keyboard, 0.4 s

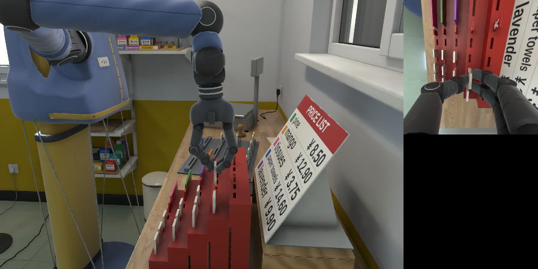R 34 337 813, 7 100 0, 100 -7 -6, 0, tips 0 -13 175, 15 9 177, -15 10 177. Base. Camera 586, 0 30 95, 100 1 0

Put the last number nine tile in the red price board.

> a2 f20 s21 e1 index 0 -1 -1
